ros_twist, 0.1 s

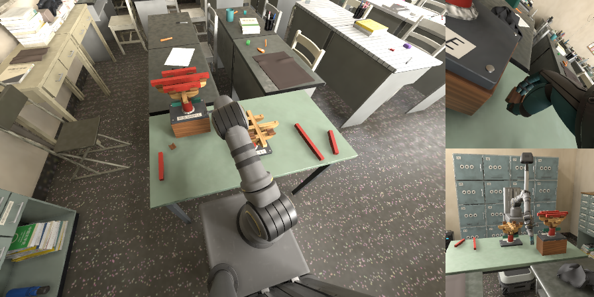R 661 -3 76, 3 11 -99, 97 -24 0, 28, tips 14 20 104, 18 60 106, 4 60 105. Base. Head -15 57. Camera 8 141 763, 53 -14 -84, -26 -97 0

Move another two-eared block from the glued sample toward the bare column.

twist: {linear: {x: 0.000, y: 0.000, z: 0.000}, angular: {x: 0.00, y: 0.00, z: 0.00}}
gripper: {position: 0.013}
thumb: {thumb_x: 0.000, thumb_y: 0.000, thumb_z: 0.000}
index: {index_x: 0.000, index_y: 0.000, index_z: 0.000}
middle: {middle_x: 0.000, middle_y: 0.000, middle_z: 0.000}
cmd_vel: {linear: {x: 0.000, y: 0.000}, angular: {z: 0.00}}
head: {pan: 0.00, tilt: 0.00}
